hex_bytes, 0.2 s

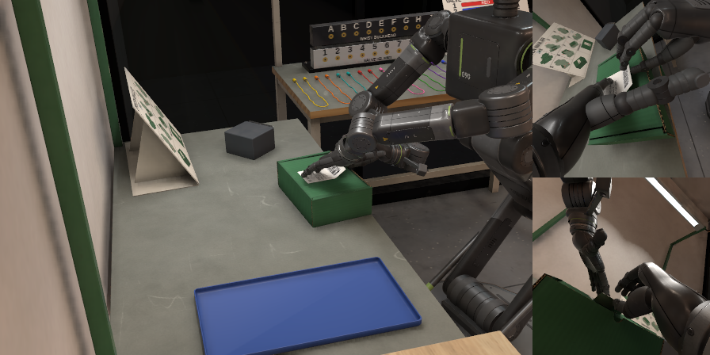R 163 686 1487, -91 31 -26, -30 -95 -9, 12, tips 15 33 124, 21 60 126, 4 61 125, -12 61 122, -28 63 109. L 138 728 1391, -2 100 0, 58 1 -82, 96, tips 122 -2 32, 26 -140 100, 6 -151 104, -17 -142 101, -37 -121 88. Base. Camera 1646, -3 44 90, 100 6 0

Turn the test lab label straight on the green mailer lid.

80A80D7AC800800800DFD8008008008008008008008008008008008008008008008008008008008008000008008008008008008008317D87C8800800800800800800800800800
